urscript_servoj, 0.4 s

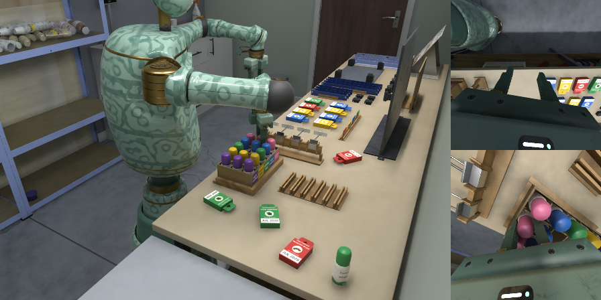R joints 93 17 -104 110 -126 93 57, 377 -25 95, 1 0 -100, 16 -99 0, 31. L joints 109 72 -104 116 125 -106 27, 410 359 190, 0 2 -100, 76 65 2, 50. Torso joints 354. Base. Camera 169 -1192 697, 6 88 -48, 100 -7 -2
servoj([1.6230, 0.2991, -1.8090, 1.9192, -2.2071, 1.6155, 0.9985]) # right
rq_move(184) # right
servoj([1.9024, 1.2630, -1.8179, 2.0261, 2.1808, -1.8425, 0.4777]) # left
rq_move(140) # left
set_torso([0.354])
set_base([0.000, 0.000, 0.0000])

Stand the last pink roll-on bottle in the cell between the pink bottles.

servoj([1.6192, 0.2998, -1.8113, 1.9184, -2.2118, 1.6112, 1.0008]) # right
rq_move(196) # right
set_base([0.000, 0.000, 0.0001])
